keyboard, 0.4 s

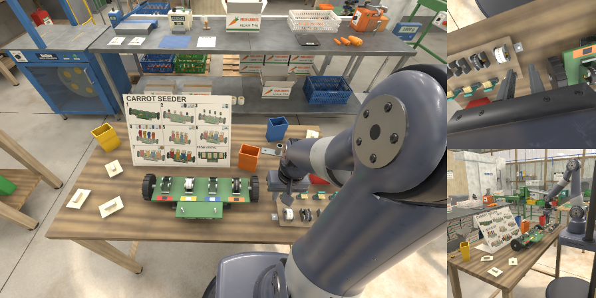R 185 599 306, 0 100 -1, -100 0 2, 26. Base. Camera 716, 0 76 65, 100 0 0

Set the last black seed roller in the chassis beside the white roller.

> d82 f17 s19 j1
